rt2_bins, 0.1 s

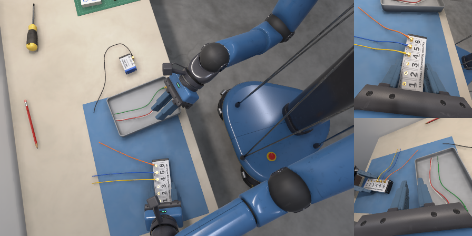R 572 -38 84, 78 25 -58, 15 -97 -21, 23. L 625 175 22, -13 -69 -71, -98 19 0, 50. Camera 588 222 840, -8 -29 -96, -96 29 -1

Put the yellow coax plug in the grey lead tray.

0 134 146 128 123 128 133 193 128 128 127 129 128 128 147
